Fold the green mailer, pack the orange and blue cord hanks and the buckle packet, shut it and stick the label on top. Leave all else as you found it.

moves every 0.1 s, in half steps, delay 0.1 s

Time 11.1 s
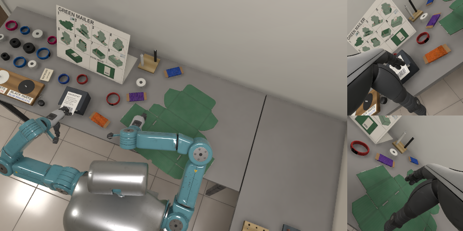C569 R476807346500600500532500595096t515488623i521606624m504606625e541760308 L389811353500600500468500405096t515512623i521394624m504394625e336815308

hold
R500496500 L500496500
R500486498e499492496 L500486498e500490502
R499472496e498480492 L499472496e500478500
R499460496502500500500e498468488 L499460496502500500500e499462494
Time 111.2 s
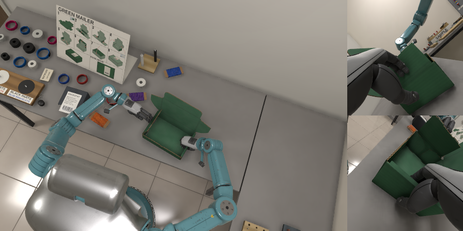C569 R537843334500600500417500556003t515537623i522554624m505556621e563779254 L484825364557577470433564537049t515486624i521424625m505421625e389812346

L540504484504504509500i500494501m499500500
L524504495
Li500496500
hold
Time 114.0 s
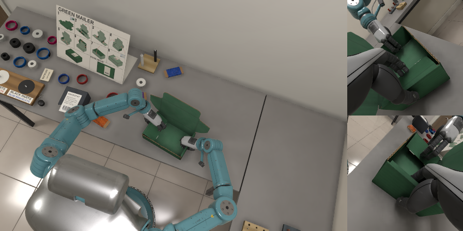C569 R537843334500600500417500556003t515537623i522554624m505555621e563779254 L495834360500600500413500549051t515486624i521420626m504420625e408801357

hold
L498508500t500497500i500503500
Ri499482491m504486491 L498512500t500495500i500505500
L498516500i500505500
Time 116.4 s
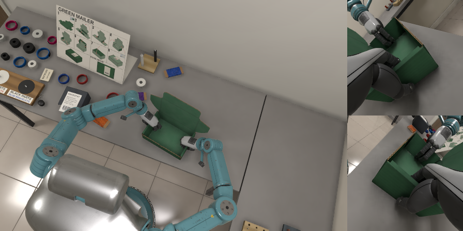C569 R537843334500600500417500555003t515537623i521554624m504555621e563779254 L490843362501600500413501549017t516466623i521434625m504433625e404803356

Lt501486495
L498502502t501485495i499515495m500506498
Lt501484494i499514495
Lt502484494i499514495m500505499
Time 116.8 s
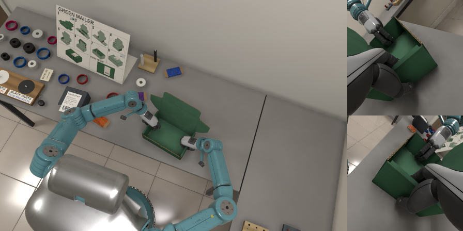C569 R537843334500600500417500555003t515537623i521554624m504555621e563779254 L490843362500600500413500549009t516463622i521440624m505438623e403803356

Lt502484494
Lt502484494i500512496m500504499
Lt502482493i500513496m500504499
Lt503480492i500514495m500505499
Lt503478491i499515494m500505498
Lt503477490i499517493m500506498
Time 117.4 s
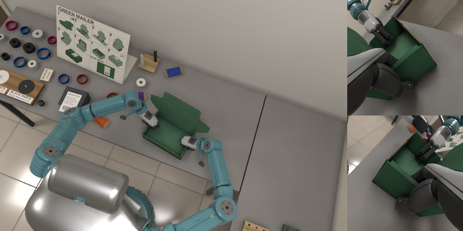C569 R537843334500600500417500555003t515537623i521554624m504555621e563779254 L490843362500600500413500549004t515461622i520443624m504441623e403803356

Lt503476489m500507497
Lt503475488i500518492
hold
Lt504473487i500519492m500508497
hold
Rt505523490i499486493m501490493 Lt503478491i501515494m501506498
Rt502508498i499495498m501496498 Lt502492497i503506498m501502499
Rt500499500i500501500m500501500 Lt501500500i501499500m500499500
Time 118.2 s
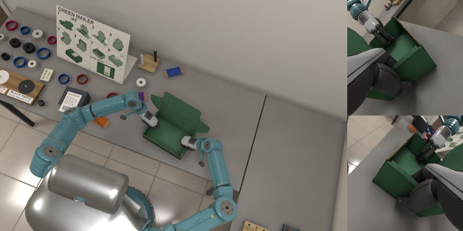C569 R537843334500600500417500555003t515537623i522554624m504555621e563779254 L490843362500600500413500549004t514461622i517443624m504442624e403803356

Rt500499500i499501500m500501500 Lt500501500i500498500m500498500
Rt500499500i500502500m499502500 Lt500501500i500498500m500498500
Rt500498500i500502500m500502500 Lt500501500i500498500m500497500
Rt500493500i500507500m500507501 Lt500506500i500494500m500494500
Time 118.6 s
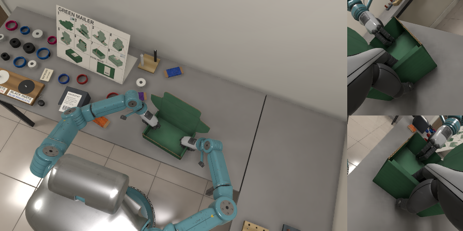C569 R537844333500600500417500555008t515534624i521556624m504557621e563780254 L490843362500600500413500549009t514464623i519441625m504440624e403803356

Rt500487500i500515501m500513503 Lt501514501i501489501m500490501
Rt500490500i500518501m500512503 Lm500492501
Rt500494501i499517502 Lt501508501m500495501
Ri499513501m500502501
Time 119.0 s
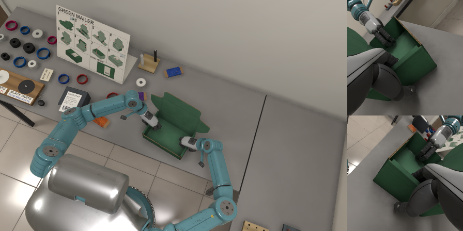C569 R537844333500600500417500556029t515524624i521567624m504569624e563780254 L490843362500600500413500549028t515475624i520432625m504431625e403803356

Li501499500
R500502500i500506501m500500501 Lm500499500
R500496500503500495500i500503501 L498494500504500499500
R500490498509500492500i500501501 L498488498509500496500
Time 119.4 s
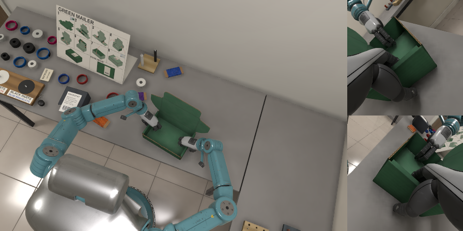C569 R537844333499600500417499556037t515522625i520577625m504571625e563780254 L490843362500600500413500549033t515478624i521429626m504429625e403803356

R499494496516500489500i501498500 L497494496518500490500
R499500496524500485500i501494500e516490466 L497502496524498487500
R502504498525502483500i500494500 L496506501528498484500
R502502500527502482500i500495500 L498504502528500484500
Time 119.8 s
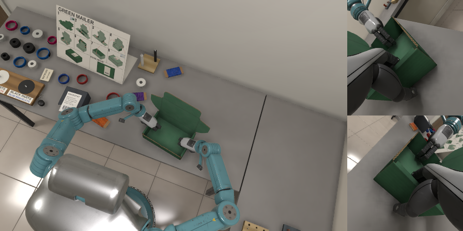C569 R537843333508599511417500556037t515522625i521576626m504571625e565778249 L490842362506599512412499548033t515478624i521429626m504429625e399804355

R502502502527500482500 L499502504528500486500
R505502503527500480500 L501502506528500486500
R509502504525500481500 L502502508528500484500
R509500506525500483500 L502498510528500484500
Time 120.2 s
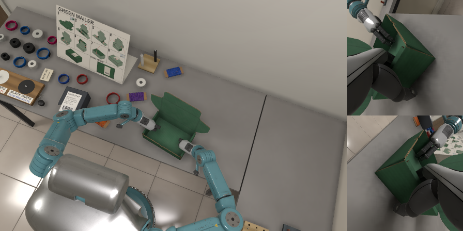C569 R538843334521593530417501556034t515522625i521572626m504571625e567778242 L490843364516594532412499548033t515478624i521429626m504429625e393806353

R510498508527500482500 L502496512529498484500
R510494510527502482500 L505496513529498484500
R511490512527502482500 L505492515528500486500
R513488514525500481500 L505490517528500486500
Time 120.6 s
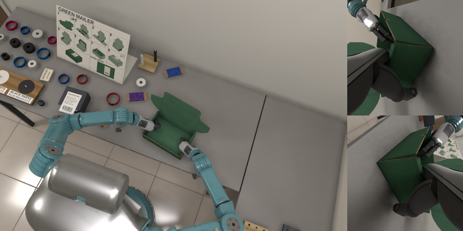C569 R541842336532583546418500557034t515522625i521571626m504571625e567780237 L491842367526583550412499547033t515478624i521429626m504429625e388809350

R513488514525500481500 L505488517526500487500
R511490512521500484500 L505490515524500487500
R508500509515500491500 L504500511517500491500
R505512505509500494500 L503514506
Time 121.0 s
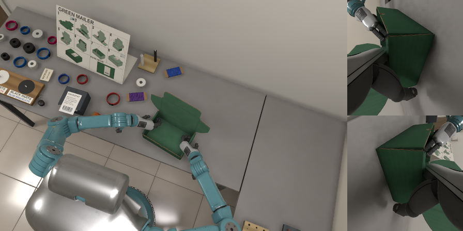C569 R544839340542569559418501557034t515522625i521571626m504571625e566786233 L493839371533569564412499547033t515478624i521429626m504429625e385810347

R502520502 L500522502504500499500
R500526500 L500524500502500500500
R502532498 L498530500
R504538497 L498538502
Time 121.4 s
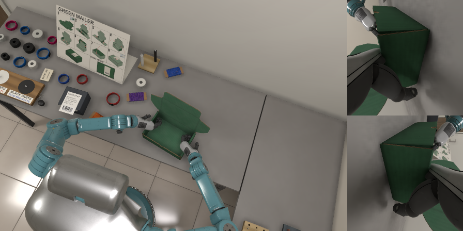C569 R544840341543566562418500557034t515522625i521571626m504571625e564788233 L493840371535566567412500547033t515478624i521429626m504429625e385812346

L496536503
R510532498
R512530498 L493530507506500501500
hold
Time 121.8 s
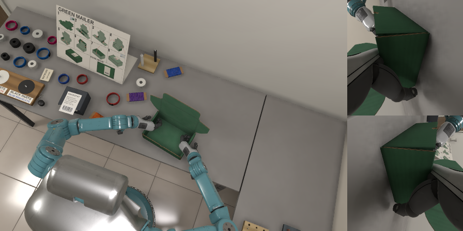C569 R543842341542568560418500558034t515522625i521571626m504571625e564788234 L494841371535568565411501547033t515478624i521429626m504429625e386812346

hold
R514532499 L498532511
R514536499 L498536511
R514536499505500493500
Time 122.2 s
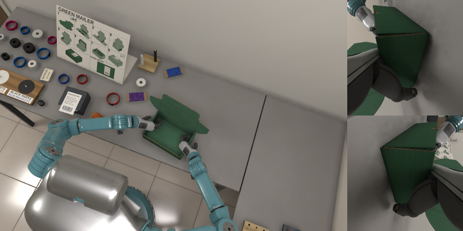C569 R543842341542568560418500558034t515522625i521571626m504571625e564788234 L494842371534568564411501546033t515478624i521429626m504429625e386812346

hold
hold
hold
R512524498501500496500t501495500i500505500m501505500 L496524509505500503500t500506500i500494500m500495500
R509510496496500501500t501489500i500511500m501511500 L493510505497500507500t500511500i500488500m500489500
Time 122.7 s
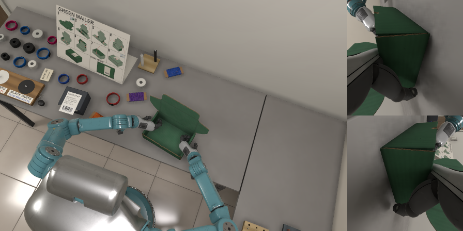C569 R543842341542569559418500558034t515522625i521571626m504571625e564788235 L494842370534569564412501547033t515478624i521429626m504429625e386812346

R507488493489498508500t500485500i500515500m500516500 L492488502487500509500t500516500i500484500m500484500
R502462487482498514500t500485500i500514500m500515500 L493462495480502510500t500515500i500486500m500486500
R493444487477498517500 L493444487474502511500m500491500
R489442486473500520500 L493442483470500514500
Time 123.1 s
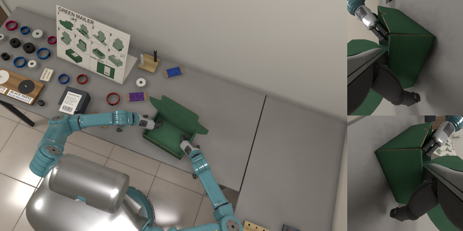C569 R543839339537578551419500558063t515508625i521586626m504586626e567781236 L492839370529578556411499547063t515492624i521414626m504414625e388808350

R489444486472500522500e510444518 L493442483468500514500
R489444486472500522500e507452517 L495444483466500515500
R487444488472500522500e503462518 L495444485468500514500
R487448488472500522500e500472518 L495448485468500514500
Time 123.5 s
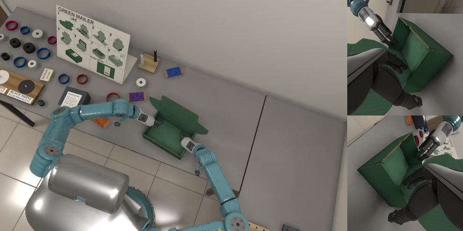C569 R540827335524591535419499558072t515503625i521590626m504590625e570769239 L490827365520591537411501547072t515497624i521410626m504410625e392802357

R492458491477500519500e499480516 L496458489474500513500
R495470493484500513500 L496470493482500510500
R495486497491500506500 L499486496
L500496498
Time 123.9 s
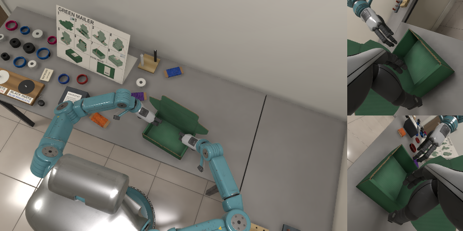C569 R538818332512597519419498558072t515503625i521590626m504590625e570764242 L489818362511597519411501546072t515497624i521410626m504410625e398797360

hold
hold
hold
hold
R516500489498504502500 L485496509494500503500
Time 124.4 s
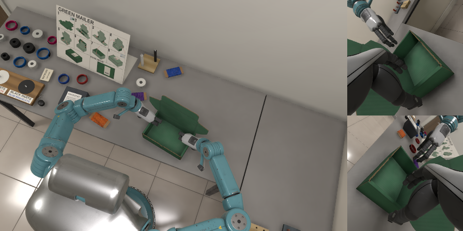C569 R537818332511598518419499558072t515503625i521590626m504590625e570764243 L489818362511598518411501546072t515497624i521410626m504410625e398796361

R536498475498510502500 L467492521487500507500
R559498460499516504500 L448488535482498512500
R574498449497522505500 L437486541478496514500
R582498441495524505500 L442486538482496512500
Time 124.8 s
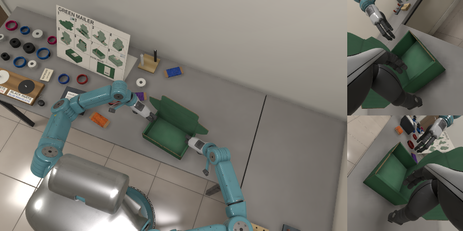C569 R546817326510598516424497565072t515503625i521590626m504591625e571764237 L481816367505599509411501546072t515497624i521410626m504410625e395794362

R584496441495524505500e503488432 L456490527485498509500
R586496440495524505500e500488439 L476494515
R586496440497524505500e498488439
R586498440497524505500
